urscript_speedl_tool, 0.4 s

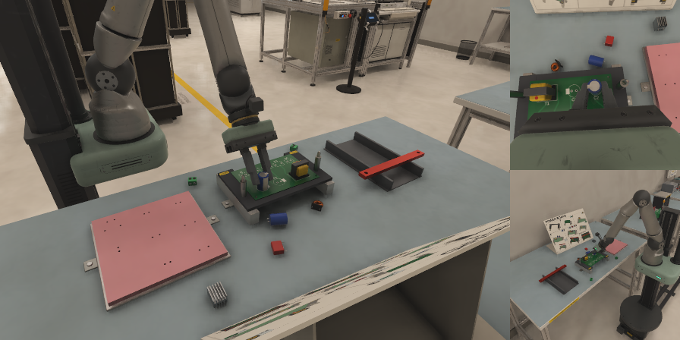R 25 392 544, 31 79 -54, -87 0 -50, 24. Base. Camera 460, 1 56 83, 100 -2 0

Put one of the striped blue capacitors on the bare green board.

speedl(in_tool([0.000, 0.000, 0.000, 0.00, 0.00, 0.00]), a=5)
rq_move(172)
set_base([0.000, 0.000, 0.000])
